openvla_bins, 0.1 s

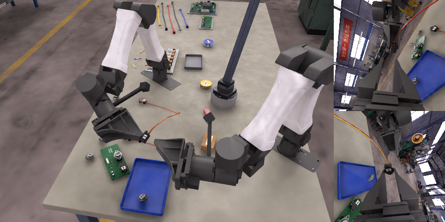R -70 64 691, 54 69 -47, -14 -48 -87, 25. L -18 86 657, -97 -10 23, 13 57 81, 30. Camera 676, -1 -74 -67

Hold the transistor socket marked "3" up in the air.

129 129 124 121 124 125 50 128 128 128 128 128 128 102
